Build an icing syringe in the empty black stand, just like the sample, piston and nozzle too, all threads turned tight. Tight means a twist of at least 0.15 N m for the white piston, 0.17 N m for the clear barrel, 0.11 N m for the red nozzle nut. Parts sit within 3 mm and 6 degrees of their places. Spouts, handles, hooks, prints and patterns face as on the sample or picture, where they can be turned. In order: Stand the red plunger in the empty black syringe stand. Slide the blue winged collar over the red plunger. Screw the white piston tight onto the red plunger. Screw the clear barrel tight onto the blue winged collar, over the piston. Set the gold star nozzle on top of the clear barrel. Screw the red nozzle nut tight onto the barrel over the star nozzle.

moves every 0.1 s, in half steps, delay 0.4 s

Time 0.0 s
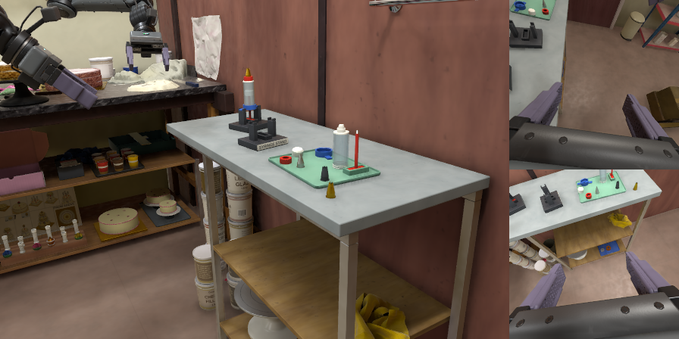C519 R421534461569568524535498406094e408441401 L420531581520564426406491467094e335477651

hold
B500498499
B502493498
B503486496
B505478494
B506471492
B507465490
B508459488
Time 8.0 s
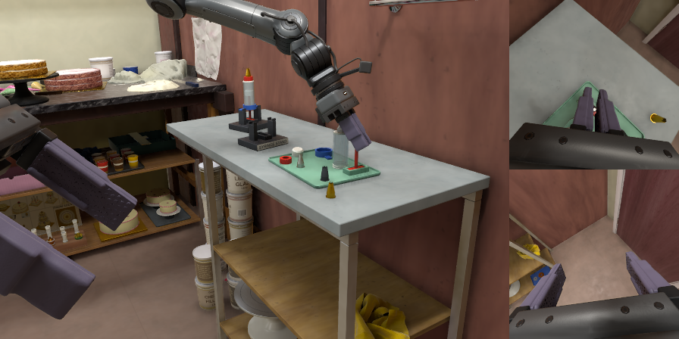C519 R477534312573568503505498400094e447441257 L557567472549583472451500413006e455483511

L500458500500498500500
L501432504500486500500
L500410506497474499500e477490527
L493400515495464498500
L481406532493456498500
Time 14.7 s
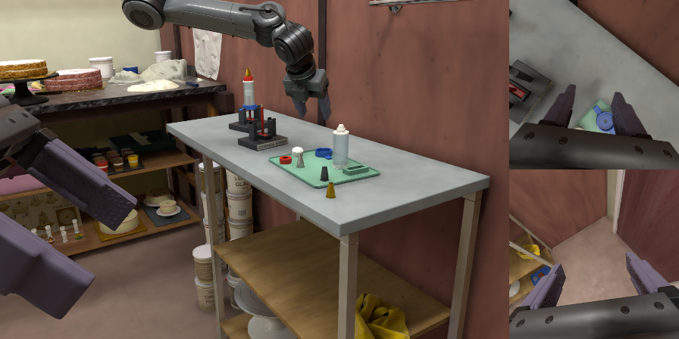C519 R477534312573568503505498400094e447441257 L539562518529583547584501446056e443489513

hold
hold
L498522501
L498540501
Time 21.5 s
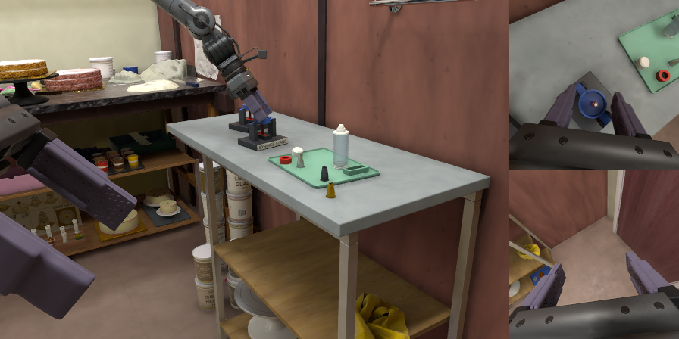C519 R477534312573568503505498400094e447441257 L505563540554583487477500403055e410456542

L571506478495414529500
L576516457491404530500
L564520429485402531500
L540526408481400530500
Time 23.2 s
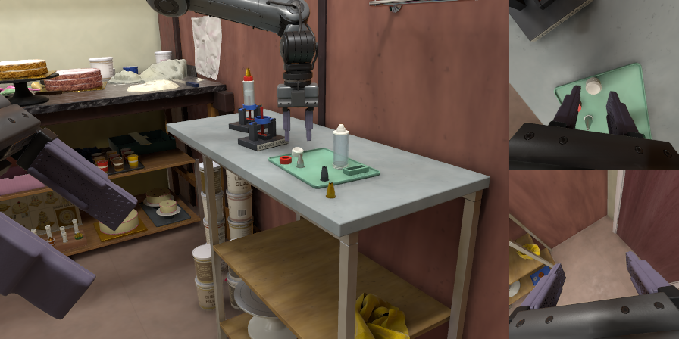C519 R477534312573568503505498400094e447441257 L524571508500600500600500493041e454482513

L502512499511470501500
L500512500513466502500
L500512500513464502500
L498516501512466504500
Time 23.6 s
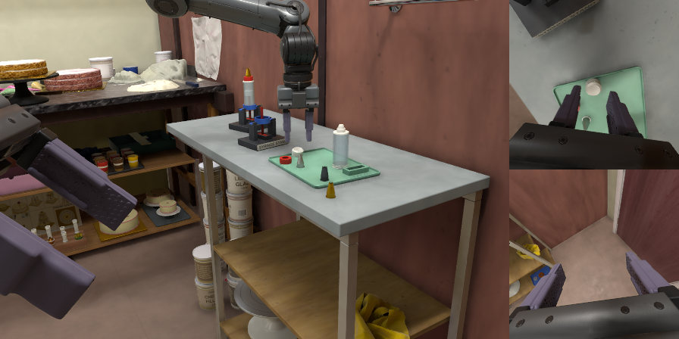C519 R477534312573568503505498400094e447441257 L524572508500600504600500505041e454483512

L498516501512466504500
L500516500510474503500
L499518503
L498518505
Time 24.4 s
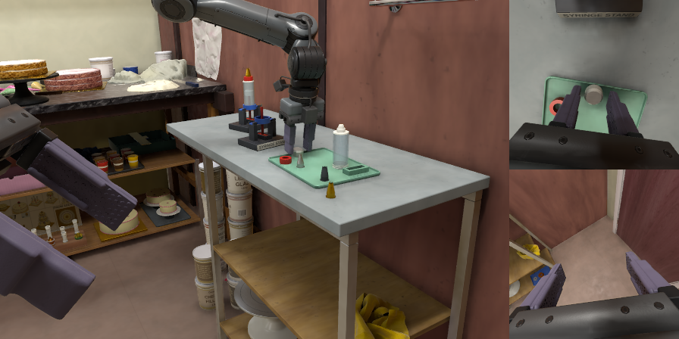C519 R477534312573568503505498400094e447441257 L524579508492598517591500542041e459485504

L500500500500500500484
L500500500
hold
hold
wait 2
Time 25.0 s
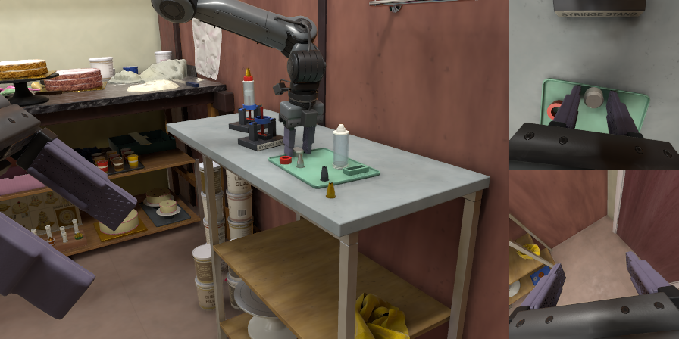C519 R477534312573568503505498400094e447441257 L524580508492598516591500542041e459485504

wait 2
L500482500500496500497
L498466501500490500500
L499468504499486498500
L496476506499484498500
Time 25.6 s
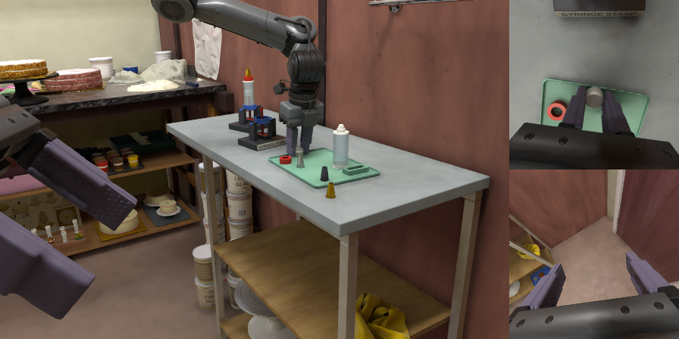C519 R477534312573568503505498400094e447441257 L524580508492598516591500542027e459485504

L494480506498482501500
L494482506498482501500
L496480506499484498500
L494480506499484498500
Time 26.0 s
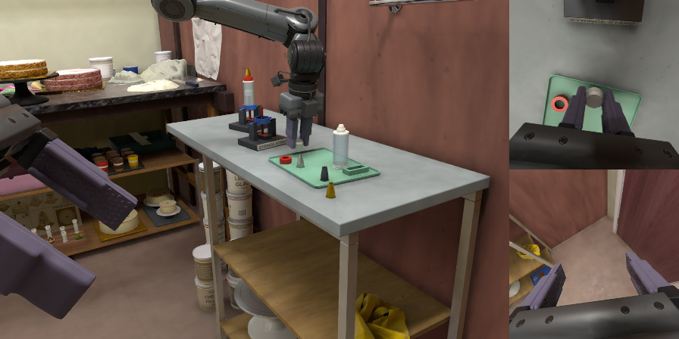C519 R477534312573568503505498400094e447441257 L523574509492598515586499551027e458485506

L498480505498484501500
L503478503497484499500e515464525
L496474512497472499500e513438549
L474456536497442497500e497424571
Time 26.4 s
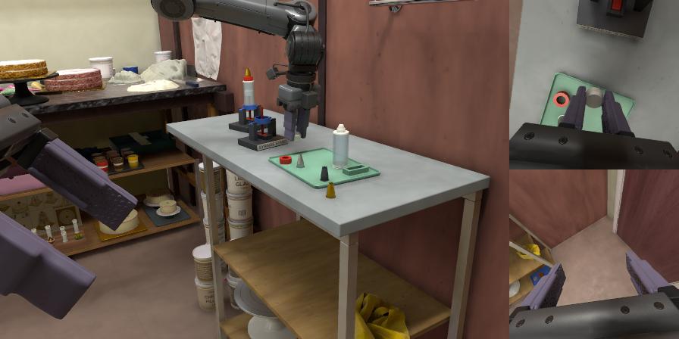C519 R477534312573568503505498400094e447441257 L522569510491599513579499561027e457484507

L462440549496418495500e475422581
L458440555496408493500e458436574
L460446556496406493500e449442566
L461450558497406492500e447434563
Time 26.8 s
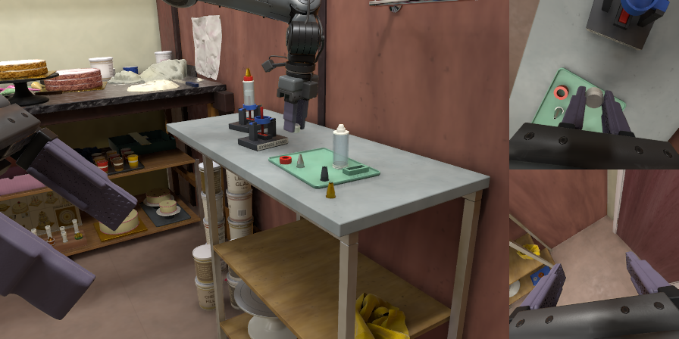C519 R477534311573568503505498400094e447441257 L520562514490599509560499580027e459473517

L462454562499406492500e446430557
L461460564501404491500e440442548
L463470559502410493500e438468534
L471486546502422495500e454488520
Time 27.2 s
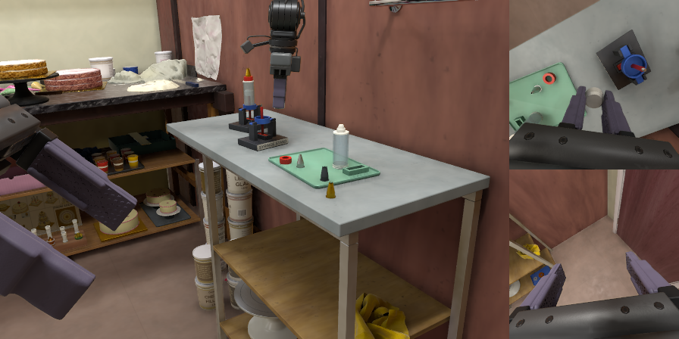C519 R477534312573568503505498400094e447441257 L512550526493600500494499600027e448459532

L481498530503438497500
L492502513501468497500
L499500504
L501500502502500499500
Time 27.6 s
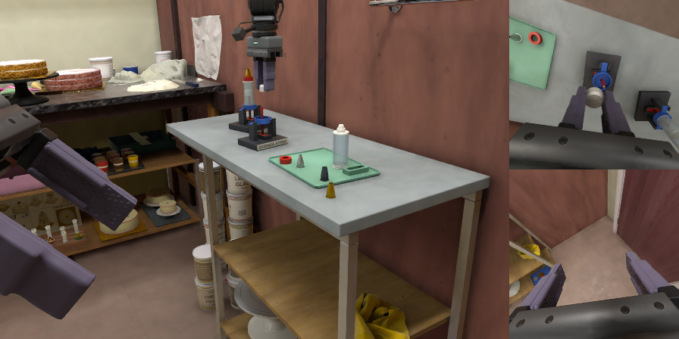C519 R477534312573568503505498400094e447441257 L504544539499600499433500574027e436450540

hold
L500500500500500500500
L499504498
L499518498
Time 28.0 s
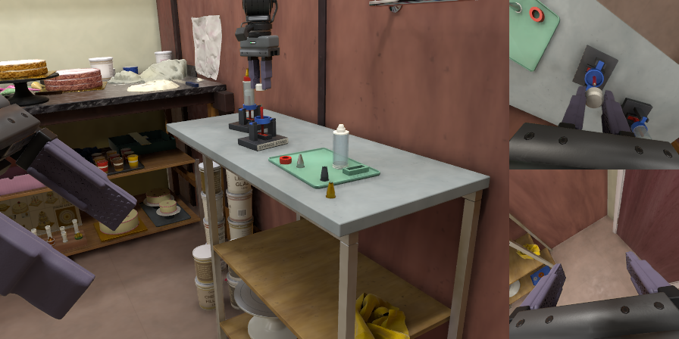C519 R477534312573568503505498400094e447441257 L503544541500600500423500564027e434450541

L500532500
L500540500
L500538500
L500530500
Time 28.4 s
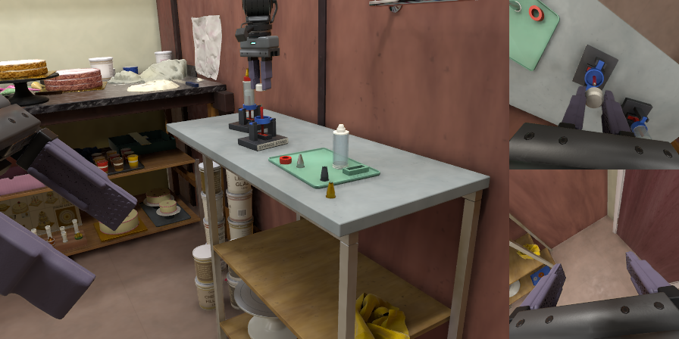C519 R477534312573568503505498400094e447441257 L503545541500600500423500563027e434451540

L500518500500508500500
L500508500500530500500
L499504498500556500500
L499504498500582500500
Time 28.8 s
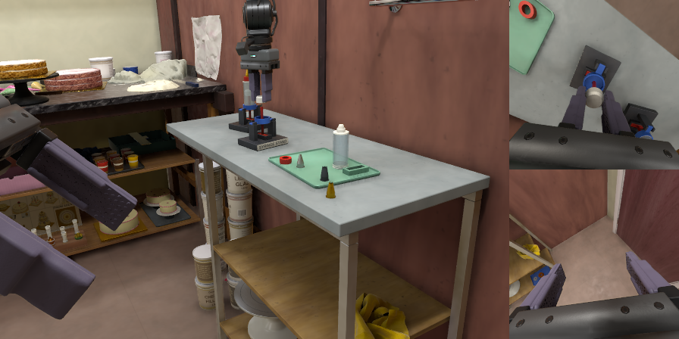C519 R477534312573568503505498400094e447441257 L503553541500600500423500563027e436454539

L499504498500598500500
L499504498500602500500e507486502
L497504499500604500500
L497504499500604500500
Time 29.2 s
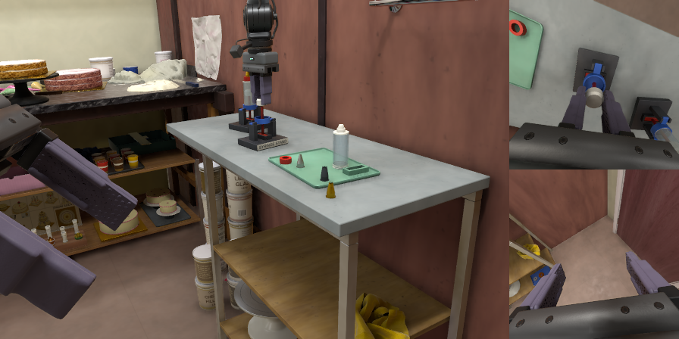C519 R477534312573568503505498400094e447441257 L503554541500600500453500588027e437454539

L497504499500604500500
L499504498500604500500
L499504498500604500500
L499504498502604499500e509486501
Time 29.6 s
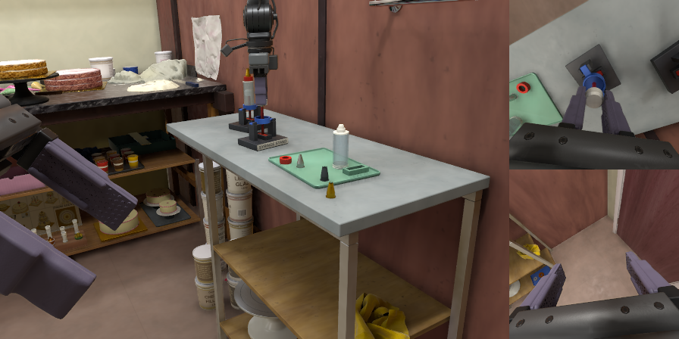C519 R477534312573568503505498400094e447441257 L503554541500600500529500596027e437451539

L499504498502602499500
L500504500500602500500
L500504500500604500500
L499504498500604500500
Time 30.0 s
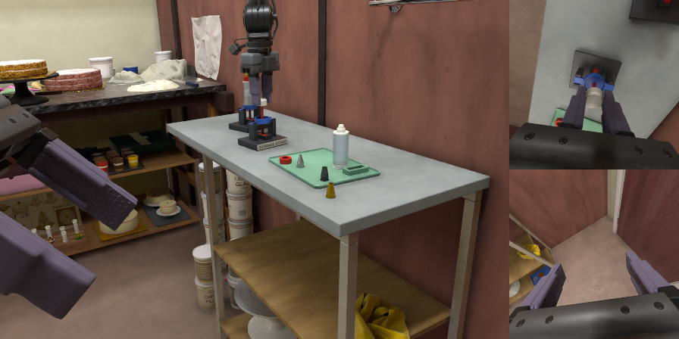C519 R477534312573568503505498400094e447441257 L503554541500600500588500547027e439449540

L499504498500604500500
L499504498500604500500e508486499
L499504498500604500500
L499504498500604500500
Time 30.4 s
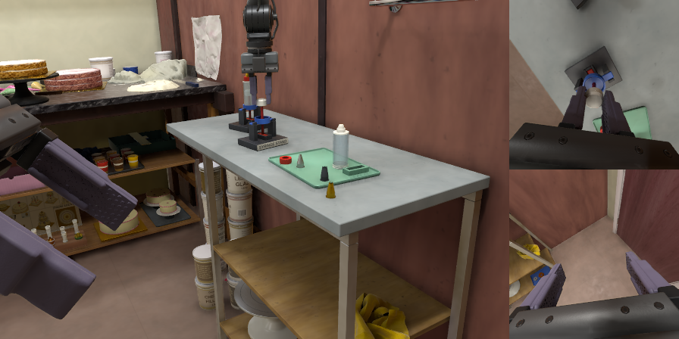C519 R477534312573568503505498400094e446441257 L503554541500600500596500472027e440447540

L497504499500604500500
L497504499500604500500
L497504499500604500500e508484499
L497504499500604500500
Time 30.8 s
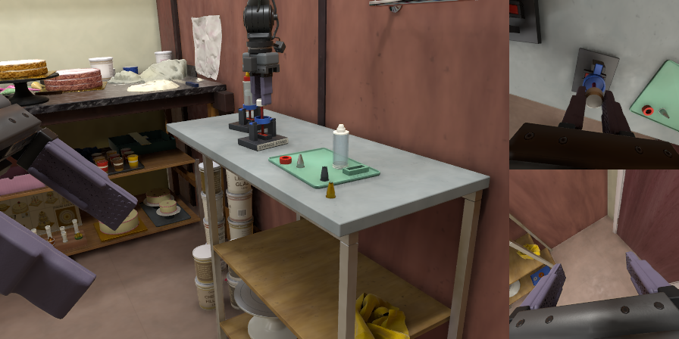C519 R477534312573568503505498400094e446441257 L503554541500600500548500412027e442444539

L499504498500604500500
L497504499500602500500
L497504499500602500500
L498504501500604500500
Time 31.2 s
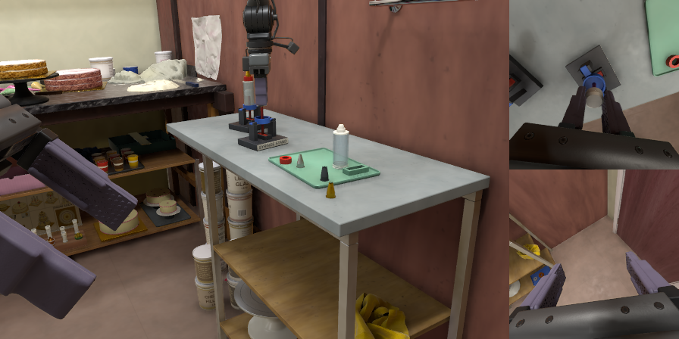C519 R477534312573568503505498400094e447441257 L503554541500600500472500404027e443441539

L500504500500600500500e513482495
L500504500500582500500
L500504500500560500500
L497504499500532500500
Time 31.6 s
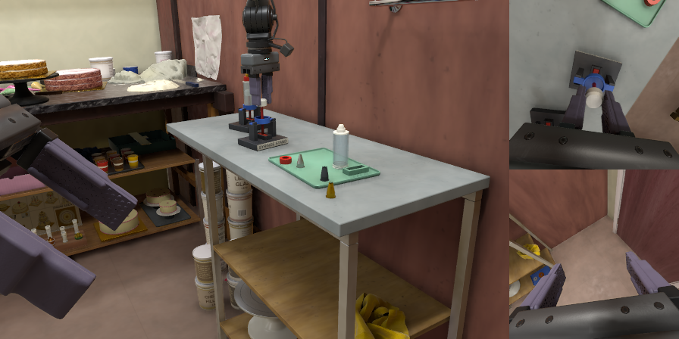C519 R477534312573568503505498400094e447441257 L503554541500600500418500443027e444439539

hold
hold
L498502501
L498500501500500500508
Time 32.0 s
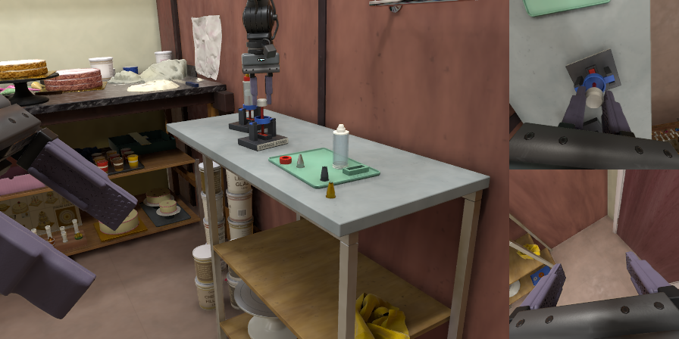C519 R477534312573568503505498400094e447441257 L503554541500600500400500494027e447436538

hold
hold
hold
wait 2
L501500497500496500500
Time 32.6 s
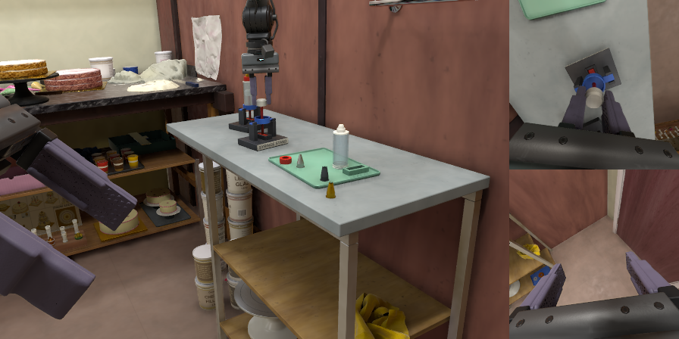C519 R477534312573568503505498400094e447441257 L503554541500600500400500495035e446436539

L502500499500474500500
L500500500500446500500
L498500501500420500500
L500500500500402500500
L500500500500396500500
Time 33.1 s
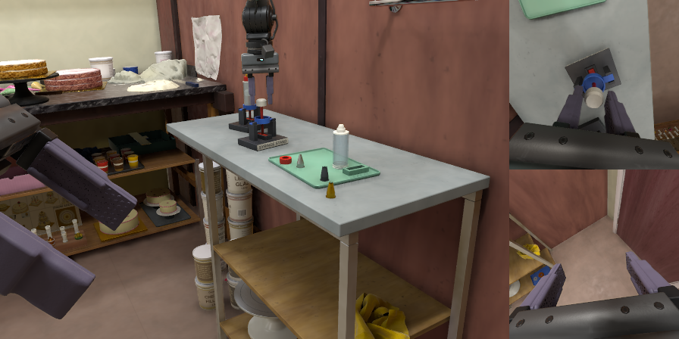C519 R477534312573568503505498400094e447441257 L503554541500600500400500491035e446436539

L500500500500394500500
L500500500500394500500
L500500500500394500500e498508501
L500500500500394500500
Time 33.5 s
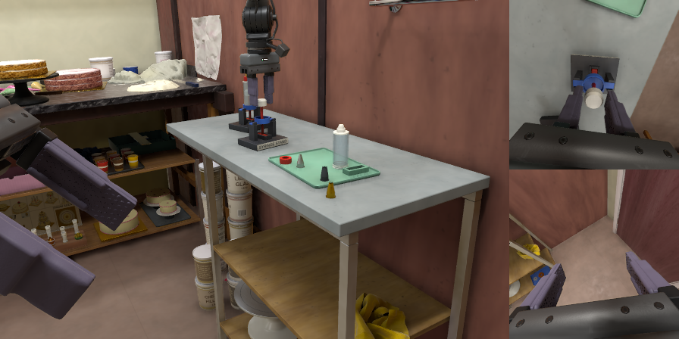C519 R477534312573568503505498400094e447441257 L503554541500600500425500433035e444439539

L500500500500394500500
L498502501500394500500
L500500500500392500500
L500500500500394500500
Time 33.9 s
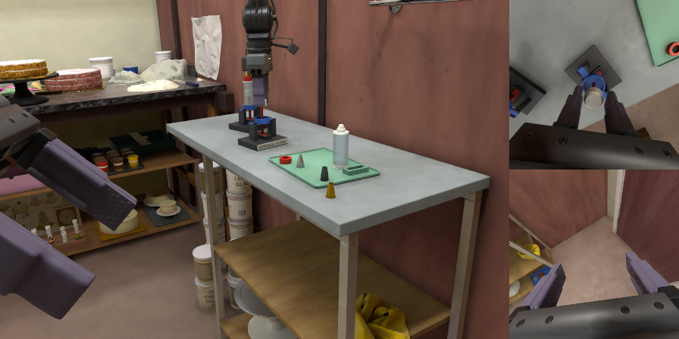C519 R477534312573568503505498400094e446441257 L503554541500600500497500400035e442442540

L500500500500394500500
L500500500500394500500
L500500500500394500500e500504500
L500500500500394500500
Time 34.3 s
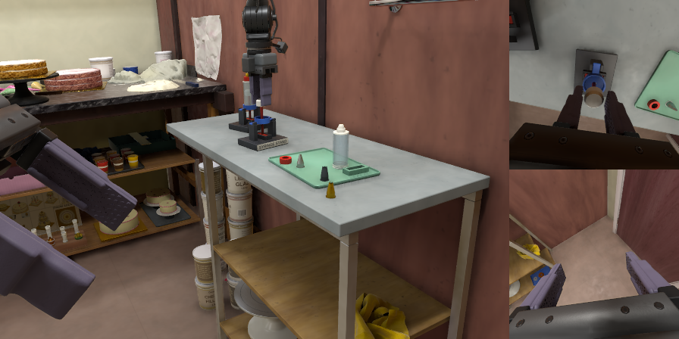C519 R477534312573568503505498400094e446441257 L503554541500600500571500430035e440445540

L502498499500394500500
L500502500498394501500
L500502500500394500500
L500500500500394500500
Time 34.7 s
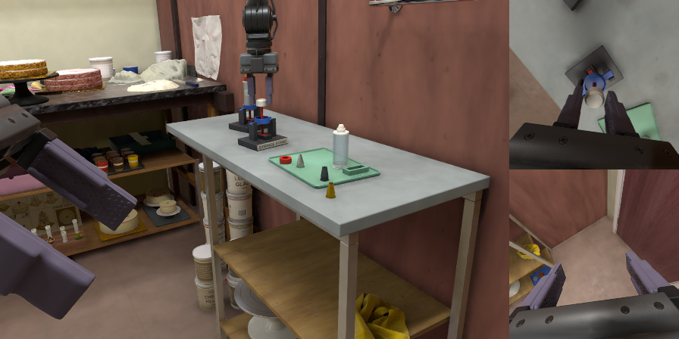C519 R477534312573568503505498400094e447441257 L503554541500600500600500503035e439447540

L502500499500394500500
L500500500500392500500
L499500498500394500500
L498500501500394500500e502506499
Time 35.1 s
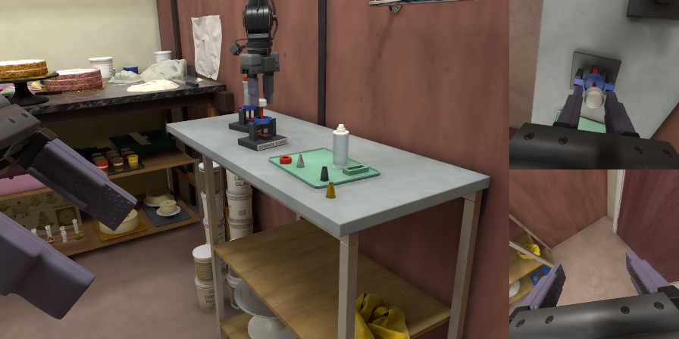C519 R477534312573568503505498400094e447441257 L503554541500600500567500575035e438450539

L500500500500396500500
L502500499500412500500
L500500500498432501500
L500500500500462500500
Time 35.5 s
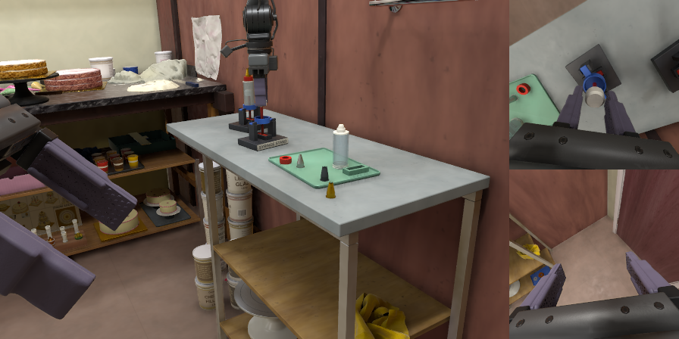C519 R477534312573568503505498400094e447441257 L502554541500600500491500600035e437453539

L500500500500488500500
hold
L500500500500500500492
hold
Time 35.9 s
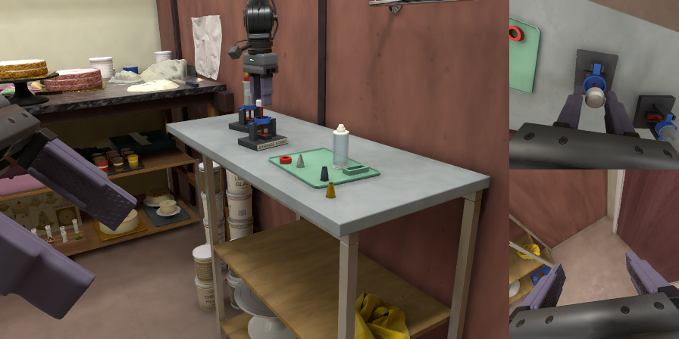C519 R477534312573568503505498400094e447441257 L503554541500600500436500577035e437454539

hold
hold
hold
L500500500500500500497
hold
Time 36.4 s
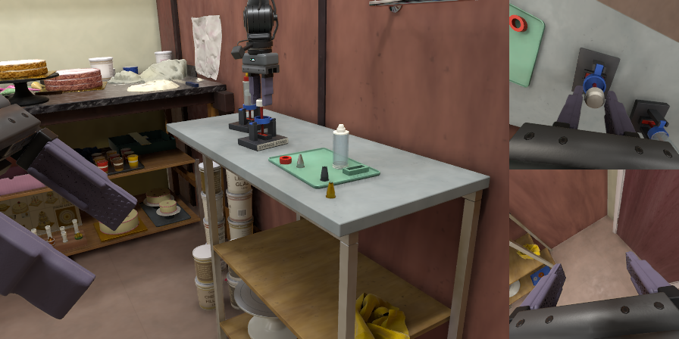C519 R477534312573568503505498400094e447441257 L503554541500600500435500576035e437454539

L500500500500500500490
L500500500500500500490
hold
hold
hold
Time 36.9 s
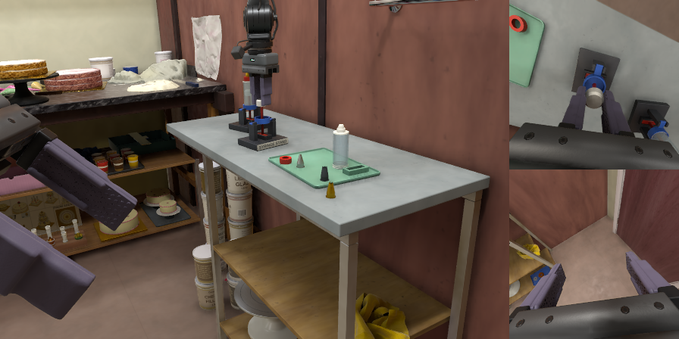C519 R477534312573568503505498400094e447441257 L503554541500600500435500576027e437454539

hold
hold
L501500502
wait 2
L500498500500528500500
L500500500500558500500
L500500500500582500500
L500500500499598498500
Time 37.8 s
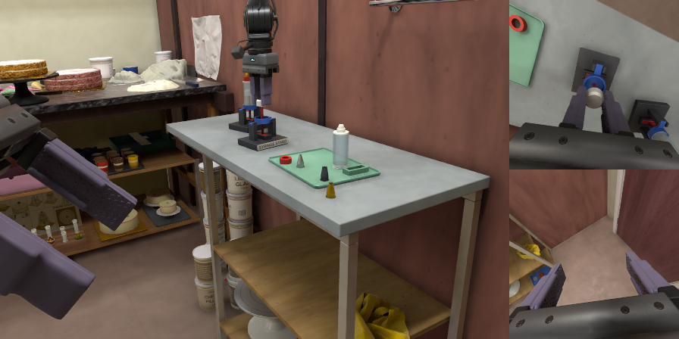C519 R477534312573568503505498400094e447441257 L503554541500600500435500576026e437454539

L500500500499604498500
L500500500502606499500
L502500499502606499500e507484502
L503500501500606500500
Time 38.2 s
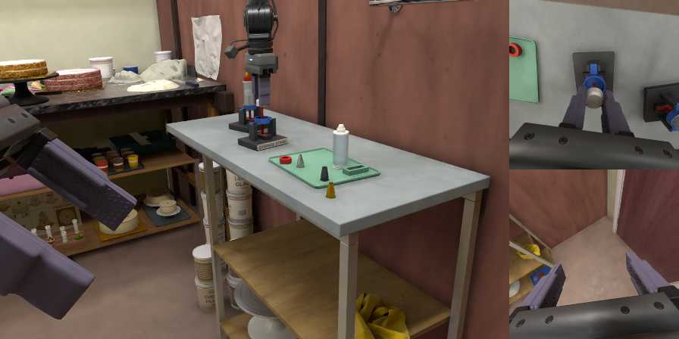C519 R477534312573568503505498400094e447441257 L503554541500600500478500597026e437453539

L503500501500606500500
L500500500499608498500
L500500500499608498500
L500500500500606500500
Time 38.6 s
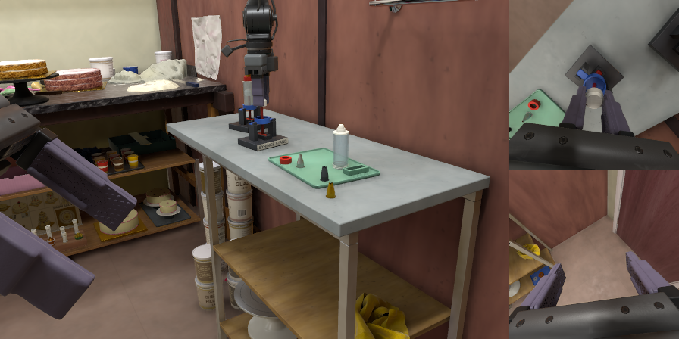C519 R477534311573568503505498400094e447441257 L503555541500600500555500584026e438450539

L502500499500606500500e511482501
L502500499500606500500
L500500500499606498500
L499500498499606498500
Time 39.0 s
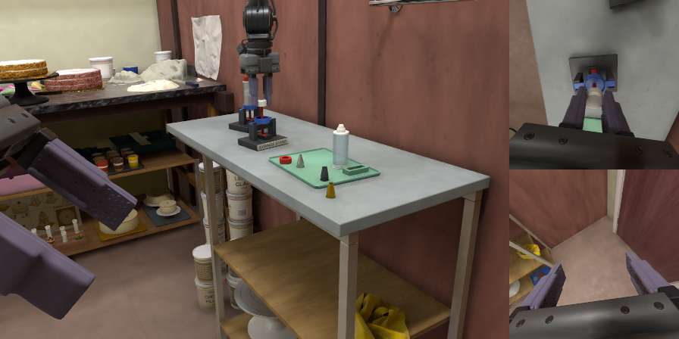C519 R477534312573568503505498400094e447441257 L503555541500600500599500517026e439448539

L499500498500606500500
L499500498500608500500
L500500500498608501500
L500500500498606501500
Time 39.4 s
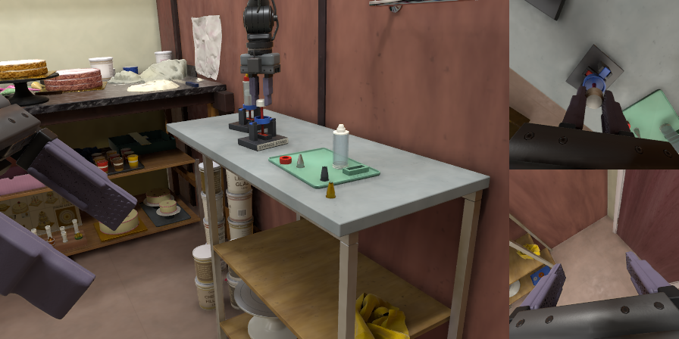C519 R477534312573568503505498400094e447441257 L503555541500600500580500440026e441445540

L500500500500606500500e510482499
L499500498500606500500
L499500498500606500500
L500502500500606500500
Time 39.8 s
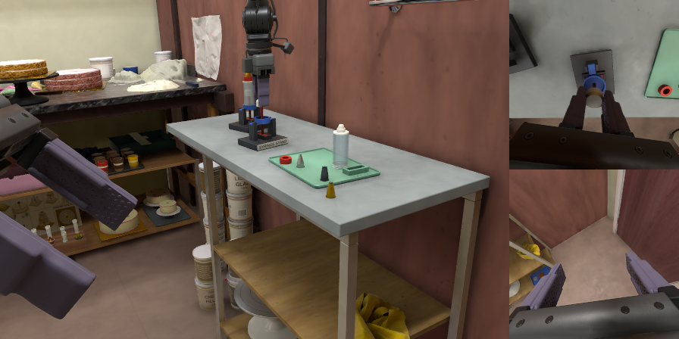C519 R477534312573568503505498400094e447441257 L503555541500600500511500401026e442443540

L498502501501606502500
L498500501501604502500
L500500500500588500500e514486497
L500500500500568500500
